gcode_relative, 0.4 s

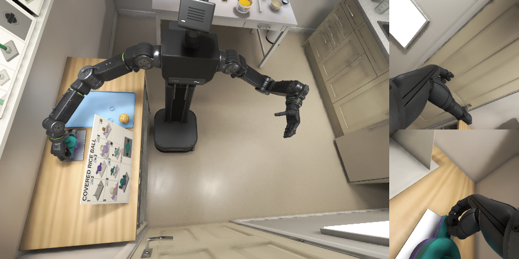R 443 -638 76, -3 -1 -100, 99 -10 -3, 19, tips 8 24 104, 21 56 105, 5 57 105, -8 33 50, -18 34 45. L 449 370 522, 48 -88 -2, -86 -47 20, 81, tips 13 10 103, 18 -89 104, 3 -89 105, -11 -90 102, -24 -88 86. Base. Camera 730 -114 1161, -37 16 -92, 5 99 15

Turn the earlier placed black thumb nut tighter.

T1 G91 G1 X0.4 Y-0.4 Z0.4 A0.2 B-0.3 C-10.7 S3.8
T1 M100 (thumb) 3.1 6.4 -3.8
T1 M100 (index) -0.6 -3.9 -1.3
T1 M100 (middle) 0.0 -4.3 -2.7
T1 M100 (ring) 0.0 0.5 -1.2
T1 M100 (little) -0.2 0.6 -1.1
T2 G91 G1 X0.0 Y-1.3 Z0.3
M100 (base) 0.0 -0.2 0.0
